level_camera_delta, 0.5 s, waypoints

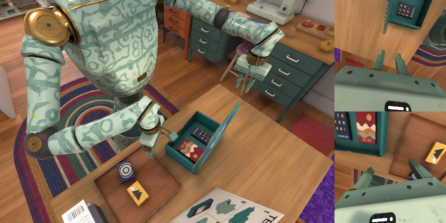R -40 616 321, 12 99 2, -33 6 -94, 98. L 303 512 520, -7 99 -8, -78 -1 63, 30. Base. Camera 746, 0 79 61, 100 0 0

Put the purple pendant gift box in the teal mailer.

R397510451502572508500 L501500500500500500500 B500500500
